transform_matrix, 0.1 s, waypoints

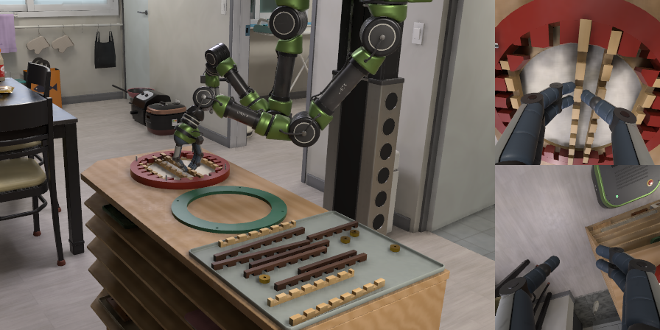R 219 -521 968, 0 0 -100, 27 96 0, 54, tips 0 -36 145, 12 35 147, -12 35 147. L 541 -157 875, -6 -2 -100, 100 -2 -6, 7, tips 0 13 145, 12 -11 146, -12 -11 146. Base. Camera 1503 1486 1527, -56 -76 -32, -81 58 3
right matrix: -0.963 0.270 0.000 0.219 0.270 0.963 0.003 -0.521 0.000 0.003 -1.000 0.968; gripper: 0.054; thumb: 0.000 -0.036 0.145; index: 0.012 0.035 0.147; middle: -0.012 0.035 0.147
left matrix: 0.017 0.998 -0.065 0.541 1.000 -0.019 -0.022 -0.157 -0.023 -0.064 -0.998 0.875; gripper: 0.007; thumb: 0.000 0.013 0.145; index: 0.012 -0.011 0.146; middle: -0.012 -0.011 0.146
base: 0.000 0.000 0.000

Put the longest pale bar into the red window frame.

right matrix: -0.963 0.270 0.000 0.219 0.270 0.963 0.001 -0.521 0.000 0.001 -1.000 0.968; index: 0.012 0.035 0.146; middle: -0.012 0.035 0.146
left matrix: 0.018 0.998 -0.060 0.541 1.000 -0.019 -0.015 -0.157 -0.016 -0.060 -0.998 0.867; gripper: 0.000; thumb: 0.000 0.003 0.142; index: 0.012 -0.002 0.143; middle: -0.012 -0.002 0.142
